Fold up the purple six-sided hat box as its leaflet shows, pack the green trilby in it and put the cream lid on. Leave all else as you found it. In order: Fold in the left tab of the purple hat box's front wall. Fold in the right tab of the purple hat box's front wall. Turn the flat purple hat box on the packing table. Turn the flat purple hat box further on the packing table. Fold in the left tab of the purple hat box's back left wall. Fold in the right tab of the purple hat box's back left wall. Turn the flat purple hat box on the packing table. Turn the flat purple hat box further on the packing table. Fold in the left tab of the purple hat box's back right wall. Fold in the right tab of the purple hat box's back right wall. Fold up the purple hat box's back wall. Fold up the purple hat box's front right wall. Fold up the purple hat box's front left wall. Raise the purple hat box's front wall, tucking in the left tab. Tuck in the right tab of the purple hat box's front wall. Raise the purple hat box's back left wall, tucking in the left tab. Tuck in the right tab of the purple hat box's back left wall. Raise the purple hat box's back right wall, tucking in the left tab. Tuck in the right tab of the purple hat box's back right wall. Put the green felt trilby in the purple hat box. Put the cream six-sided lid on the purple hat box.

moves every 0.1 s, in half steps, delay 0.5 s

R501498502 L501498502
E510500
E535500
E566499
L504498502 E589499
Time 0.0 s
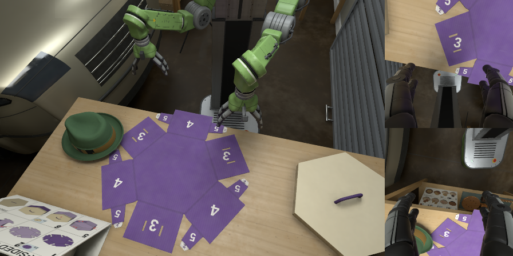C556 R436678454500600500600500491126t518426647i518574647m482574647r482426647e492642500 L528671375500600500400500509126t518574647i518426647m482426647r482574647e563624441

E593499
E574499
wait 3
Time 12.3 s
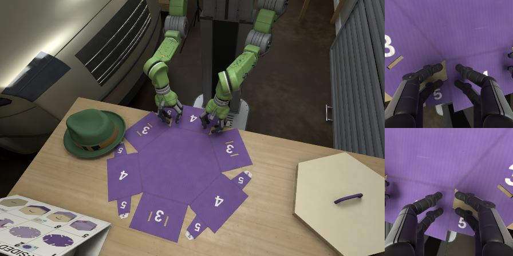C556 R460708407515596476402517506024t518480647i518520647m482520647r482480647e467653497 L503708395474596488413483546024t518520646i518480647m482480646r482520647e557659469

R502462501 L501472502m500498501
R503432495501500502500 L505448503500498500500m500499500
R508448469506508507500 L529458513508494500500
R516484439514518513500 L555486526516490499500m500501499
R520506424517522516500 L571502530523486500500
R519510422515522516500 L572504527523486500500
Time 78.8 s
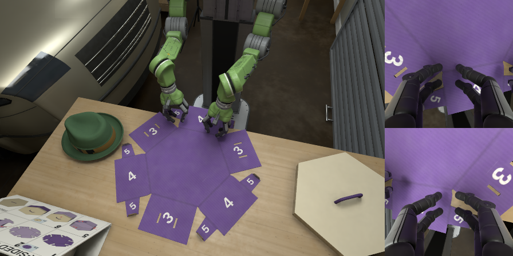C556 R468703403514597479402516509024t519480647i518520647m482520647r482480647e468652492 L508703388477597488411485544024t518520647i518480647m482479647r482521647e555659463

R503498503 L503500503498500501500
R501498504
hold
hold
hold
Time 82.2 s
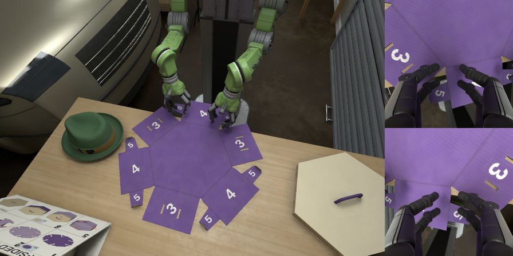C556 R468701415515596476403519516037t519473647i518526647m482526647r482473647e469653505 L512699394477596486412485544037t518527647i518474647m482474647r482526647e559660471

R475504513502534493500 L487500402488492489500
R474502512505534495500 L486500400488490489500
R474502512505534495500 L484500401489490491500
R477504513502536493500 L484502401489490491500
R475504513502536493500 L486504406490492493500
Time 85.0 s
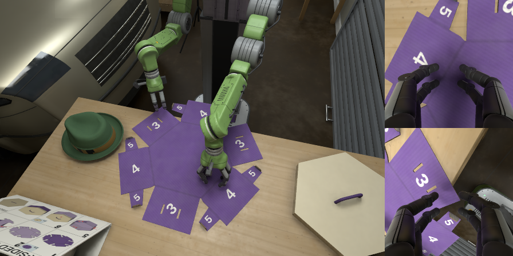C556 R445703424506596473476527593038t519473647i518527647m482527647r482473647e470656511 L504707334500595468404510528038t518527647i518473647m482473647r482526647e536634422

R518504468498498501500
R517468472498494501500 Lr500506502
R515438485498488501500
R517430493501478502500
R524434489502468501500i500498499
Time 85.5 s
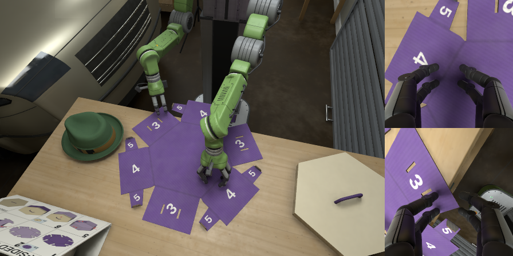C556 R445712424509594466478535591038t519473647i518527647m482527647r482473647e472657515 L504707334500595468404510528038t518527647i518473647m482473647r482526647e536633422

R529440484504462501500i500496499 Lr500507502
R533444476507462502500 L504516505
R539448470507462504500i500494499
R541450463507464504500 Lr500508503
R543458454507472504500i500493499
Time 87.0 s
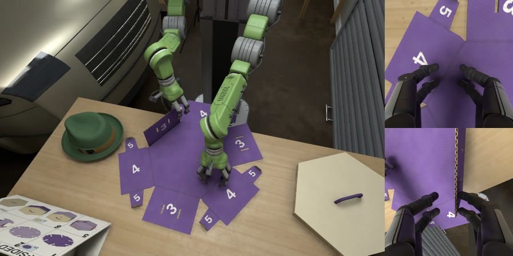C556 R470684396514598485432521570037t519473647i518526647m482527647r482473647e467644481 L504707333501595468404510528038t518527647i518473647m482473647r482526647e536633422

R527556463501500502500
R523566471i500499500 Lr500510503
R518566476i500500501
R509544489i500502501
R501508498i500503501 L502508508
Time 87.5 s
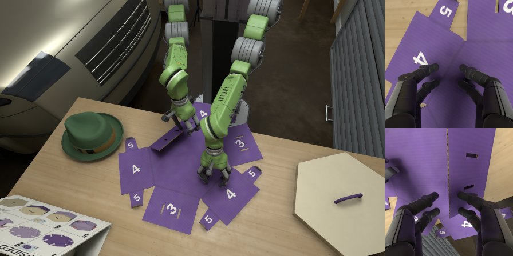C556 R480692381510599490431514571036t519473647i518525646m482527647r482473647e471641465 L504707333501595468404510528038t518527647i518473647m482473647r482527646e536634422

R499462502 L506476513499498498500
R499418502 L510444522500496500500r500510502
R499394504i500502500 L522442540502484506500r500500499
R499392504 L536470560506472513500r500493498
R492402500 L543492571508466514500r500492498
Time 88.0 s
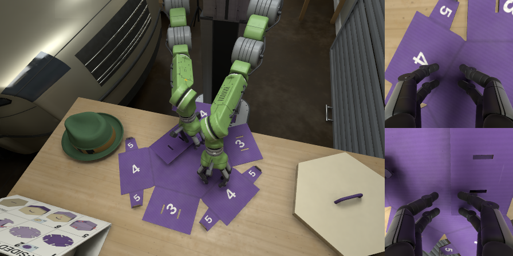C556 R485705375509599491431513571036t519473647i518525646m482528646r482473647e474641457 L504707333501595468404510528038t518527647i518473647m482473647r482527647e536634422

R479418493501498502500i500499500 L544500575509466516500
R463446481498488509500i500499500 L545504577509464516500
R449472473494478516500 L545506577511464516500
R434494467493474519500 L545504577510466514500
R427508463491472521500 L545504579510466514500
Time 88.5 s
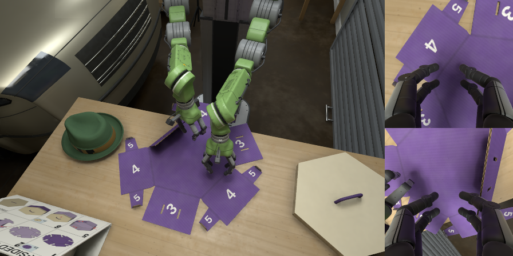C556 R484683374510599489431514571039t519473647i518528647m482527646r482473647e474636458 L510698343499595470401503514038t518527647i518473647m482473647r482531648e541642431

R421514458490470522500 L546504581511466516500
R420516458490470522500 L545504579509464516500
R420516458490472522500 L545504579509464516500
R424520459490472522500 L545502579511466516500
R432530465490474522500 L545504579511466516500
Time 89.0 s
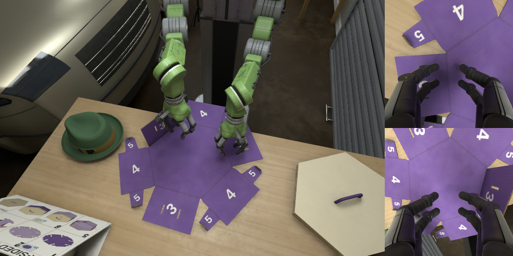C556 R472674367500599486420508559038t519473647i518527647m482527646r482473647e471628452 L521699363493597476402489482038t518527647i518473647m482473647r482528647e551653447

R444544472491478519500 L545506577509466516500
R462566482493486510500 L541516571508468514500
R479584491 L534522561507474510500
R491598498 L521516536506486507500
R498600501498500501500
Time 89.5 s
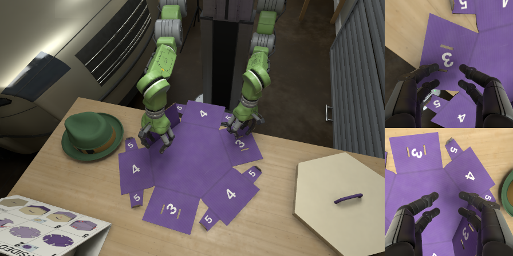C556 R451679355486596477406495535038t519473647i518527647m482527646r482473647e466626447 L533699383486597479415477452038t518527647i518473647m482473647r482528647e560659466

R500578500 L501502502
R502550501
R501522504
hold
hold
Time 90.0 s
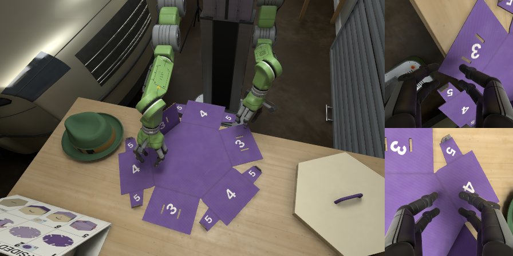C556 R443700351482595473404490527038t519473647i518527647m482527646r482473647e463631445 L541703397480596481431472434038t518527647i518473647m482473647r482528647e565662483

R500510506r500498501
hold
Rr500497501
L499508502498498501500
Rr500496502 L499526504495498505500
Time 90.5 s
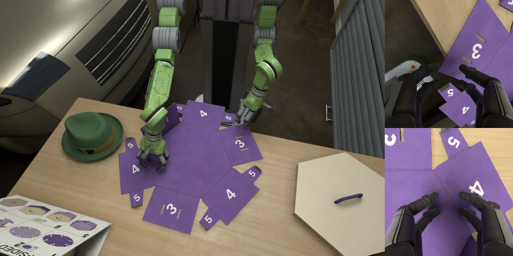C556 R443708351482594472404490527038t519473647i518527647m482527646r482474646e463632443 L541703397480596481430473434038t518527647i518473647m482473647r482528647e565662483

L499538504492498509500
Rr500496502 L499542504490500509500
Rr500495502 L489532497491500507500
L475516484
Rr500495502 L468486482498502501500
L475454493500508500500
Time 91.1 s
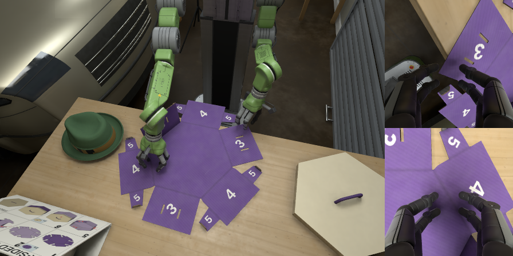C556 R443708351483594472404490527038t519473647i518527647m482527646r482475646e463632443 L541707397478595479432470433038t518527647i518473647m482473647r482528647e565663484

L481432499500518500500
Rr500494503 L480430504501528498500
L471436502501536498500i500502499
L464442498503538495500i500503499
Rr500493502 L457446496505538495500
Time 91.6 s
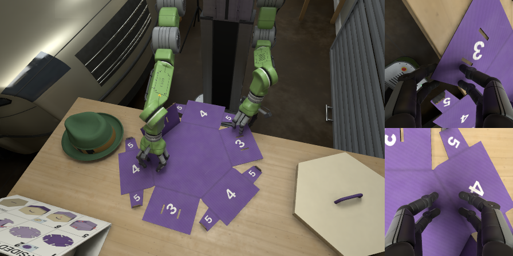C556 R443708351483594472404490527038t519473647i518527647m482527646r482474646e462632443 L536710395474593475432464436039t518527647i518472647m482473647r482527647e565664486

L448448492504538493500i500504499
Rr500492502 L442456487504532493500
L438464480504522493500i500505499
L437472474504512491500
Rr500492502 L433480469502508491500
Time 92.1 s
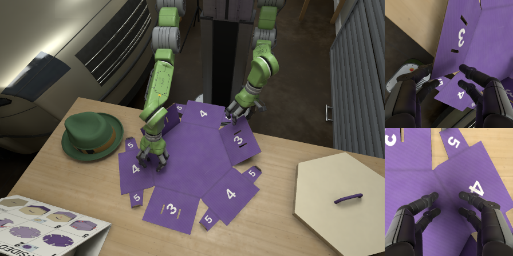C556 R443707351483594472404490527038t519473647i518527647m482527646r482475647e462632443 L529694395471594484416467457040t518527647i518471647m482473647r482527647e564661477

Rr500491502 L432490467502504491500
L432500467502502491500
L432508467500500494500
L435518469500500494500
L438528472501500496500
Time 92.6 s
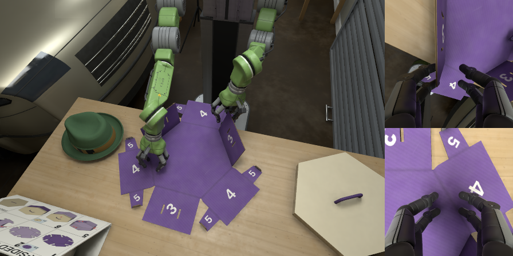C556 R443707351483594472404490527038t519473647i518527647m482527646r482474647e462632443 L514684390476597494406475475039t518527647i518472646m482473647r482527647e557654462

L441538475501500496500i500502500
Rr500491502 L448548479499500496500
L455554482
L461562486498500501500i500501500
Rr500490502 L468568488
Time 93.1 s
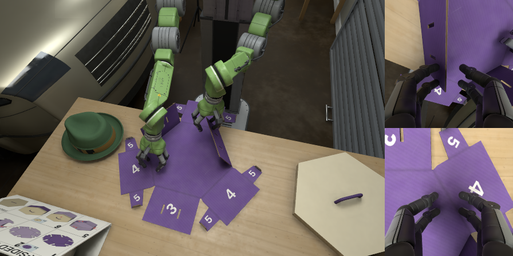C556 R443707351483595472404490527038t519473647i518527647m482527646r482474647e462632443 L496687381484599496404484476037t518527647i518474646m482473647r482527647e545648448

L479556493
L493528498
Li500499500
Li500498501
hold
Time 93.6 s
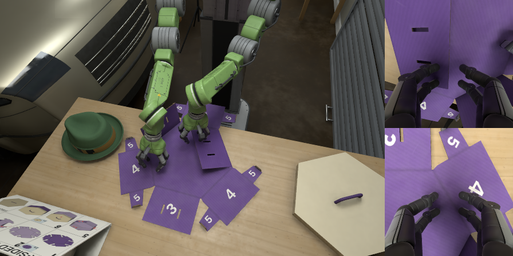C556 R443707351483595472404490527038t519473647i518527647m482527646r482473647e462632443 L483701376487599497404487476037t518527647i518475646m482473647r482527647e536646441

Lm500501501
Li500497501
hold
Li500497501m500502501
Li500496501
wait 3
Li500496501m500503501
R504488505 L509492504
R504448505r500490502 L523460506
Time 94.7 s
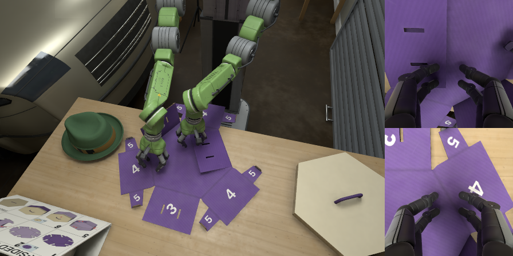C556 R443707351483594472404490527038t519473647i518527647m482527646r482473646e462632443 L481705375487599497404486476037t518527647i518474647m482472647r482527647e534646440

R501408504r500498500 L536432509500500500500i500501500m500501500
R502392506r500506499 L549426513499500498500i500502499
R504390507r500508498 L560436514501500496500m500499499
R504392505 L568448514502500493500
R493404506 L576462512506500490500i500501500m500498499
R478422510 L582476510506500486500
R454448521r500501500 L576496497505500482500t500495500i500505500m500505500r500495500
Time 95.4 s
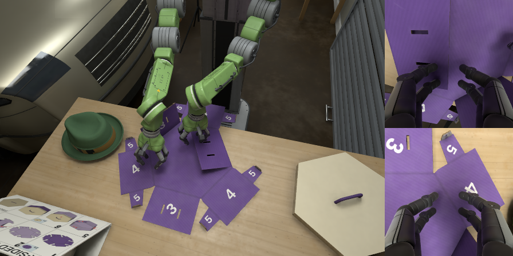C556 R443698351482594472404490527038t519473647i518527647m482527646r482465648e463632445 L485698375487599497404486476041t518527647i518470647m482475647r482527647e536646442

R429476537 L557518480506500477500m500504500
R411496546 L543532467506500476500t500495500i500505500m500504500r500495500
R405502548 L537538462505500476500t500496500i500505500m500504500r500495500
R407504547 L529530469503500482500t500496498i500507498m500506498r500493498
R409502545 L515514485502500491500t500484494i500522491m500523491r500477491
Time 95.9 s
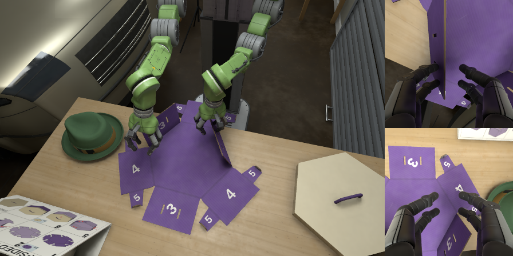C556 R441672352482594472404490527038t519473647i518527647m482527646r482472646e462624446 L503685379493600498403493476038t518527647i518473647m482474646r482527647e543644445

R429500537 L506502500t500499500i500503500m500502500r500497500
R466496520 Lt500491497i500513495m500513496r500487495
Lt500508504i500488505m500489505r500512505
Li500490503r500510503
R504500501 Lt500507503i500489504r500512504
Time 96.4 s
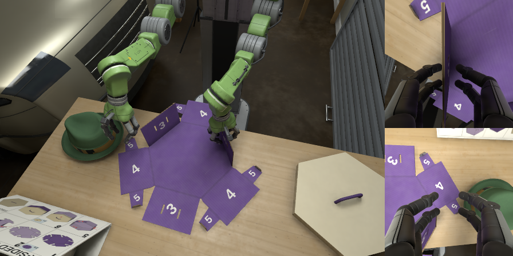C556 R419670363483594472404490527038t519473647i518527647m482527646r482473646e452627453 L515693371512599504404513476023t518520646i518481646m482480646r482519646e542640437

Li500496501m500496501r500504501
hold
Lt500494500i500505500m500506500r500494500
L502498501
Lt500494500i500505500m500506500r500494500
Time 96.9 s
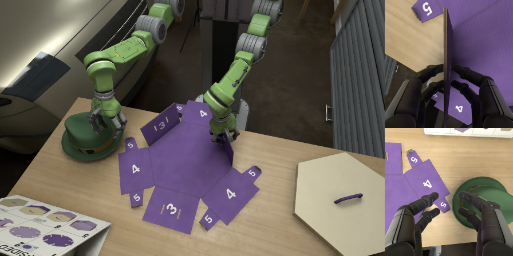C556 R409670367482594472404490527038t519473647i518527647m482527646r482473646e448627455 L516693371513599504404514476016t518517646i518484646m482485646r482515646e542640437

L502498499t500494500i500506500m500506500r500494500
Lt500494500i500505500m500506500r500494500
Lt500494500i500506500m500506500r500494500
L500498506500496500500t500495500i500506500m500506500r500494500
L497498518500488500500t500499499i500506499m500501499r500495499
